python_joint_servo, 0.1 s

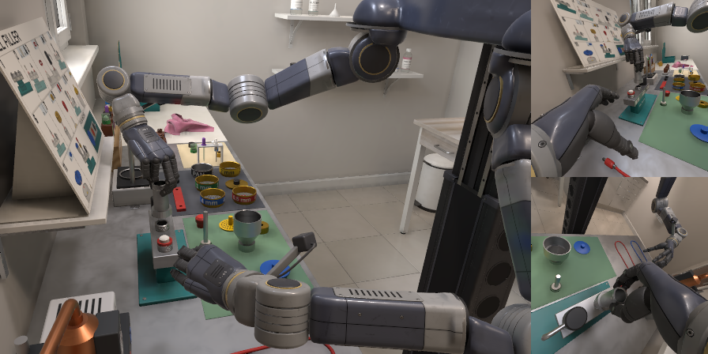R joints 24 69 -45 35 74 -115 -118, 547 -242 216, 0 0 -100, -60 80 0, 25, tips 15 26 124, 23 66 125, 5 66 126, -10 42 56, -22 42 51. L joints 60 37 -84 83 104 -53 -43, 472 46 175, -13 -66 -74, -67 61 -42, 96, tips 15 12 123, 21 -106 124, 4 -106 125, -13 -107 122, -28 -104 102. Torso joints 648. Base. Camera 582 624 619, -28 -87 -40, -96 29 5
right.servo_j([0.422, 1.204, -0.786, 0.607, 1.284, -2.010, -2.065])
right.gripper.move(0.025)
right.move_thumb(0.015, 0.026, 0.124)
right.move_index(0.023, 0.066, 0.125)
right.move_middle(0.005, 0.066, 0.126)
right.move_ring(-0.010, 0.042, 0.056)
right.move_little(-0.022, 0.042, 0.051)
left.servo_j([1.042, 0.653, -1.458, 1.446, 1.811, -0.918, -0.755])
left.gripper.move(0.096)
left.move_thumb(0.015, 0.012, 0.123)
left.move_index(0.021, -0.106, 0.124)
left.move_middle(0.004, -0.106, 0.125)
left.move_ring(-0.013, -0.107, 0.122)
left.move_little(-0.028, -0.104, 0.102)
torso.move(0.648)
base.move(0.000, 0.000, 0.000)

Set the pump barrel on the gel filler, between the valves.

right.servo_j([0.392, 1.217, -0.801, 0.537, 1.271, -2.000, -2.141])
right.gripper.move(0.010)
right.move_thumb(0.017, 0.054, 0.114)
right.move_index(0.022, 0.052, 0.120)
right.move_middle(0.005, 0.051, 0.120)
right.move_ring(-0.010, 0.042, 0.057)
right.move_little(-0.021, 0.042, 0.051)
left.servo_j([1.043, 0.653, -1.459, 1.447, 1.810, -0.918, -0.755])
